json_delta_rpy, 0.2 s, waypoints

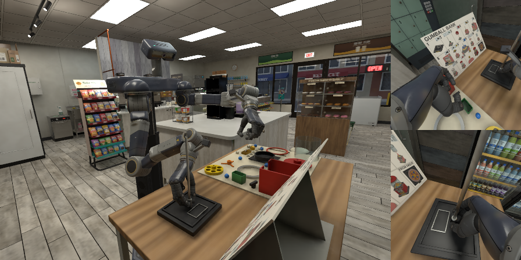R 470 -396 942, 40 -14 -90, -33 -95 0, 9, tips 16 35 124, 24 59 125, 6 58 126, -10 43 56, -22 41 51. L 584 -134 1104, -29 -30 -91, -76 65 3, 13, tips 17 -27 106, 18 -67 107, 6 -44 74, -10 -40 66, -21 -39 60. Base. Camera 769 -852 1314, -49 84 -22, 87 49 -4

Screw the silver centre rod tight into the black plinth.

{"right": {"position": {"x": -0.3, "y": 2.2, "z": 0.1}, "rotation": {"roll": 0.2, "pitch": 0.5, "yaw": 3.5}, "grip": 0.12, "thumb": {"thumb_x": 0.0, "thumb_y": -2.0, "thumb_z": 0.0}, "index": {"index_x": 0.0, "index_y": 2.0, "index_z": 0.0}, "middle": {"middle_x": 0.0, "middle_y": 2.0, "middle_z": 0.0}, "ring": {"ring_x": -0.1, "ring_y": 0.3, "ring_z": -0.2}, "little": {"little_x": 0.4, "little_y": 0.0, "little_z": 0.0}}, "left": {"position": {"x": 0.0, "y": 0.4, "z": -0.1}, "thumb": {"thumb_x": 0.6, "thumb_y": 0.8, "thumb_z": 0.7}, "index": {"index_x": 0.0, "index_y": 0.1, "index_z": -0.1}, "middle": {"middle_x": 0.0, "middle_y": -0.2, "middle_z": -0.3}, "ring": {"ring_x": -0.1, "ring_y": -0.4, "ring_z": -0.6}, "little": {"little_x": 0.2, "little_y": 0.0, "little_z": 0.0}}, "base": {"forward": 0.1, "left": -0.1, "turn_left": 0.0}}
